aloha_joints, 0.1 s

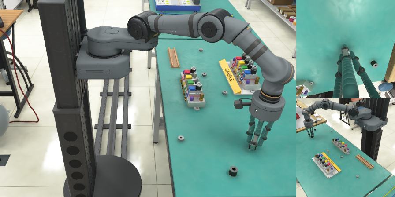R joints 8 32 67 53 -20 71 -89, 600 -336 29, 0 0 -100, 49 -87 0, 30. Torso joints 804. Base. Camera 165 -1079 759, 5 81 -58, 100 -5 3
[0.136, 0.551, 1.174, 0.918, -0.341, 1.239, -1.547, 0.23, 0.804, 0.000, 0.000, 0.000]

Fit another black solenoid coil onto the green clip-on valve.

[0.135, 0.554, 1.173, 0.920, -0.340, 1.237, -1.547, 0.16, 0.804, 0.000, 0.000, 0.000]
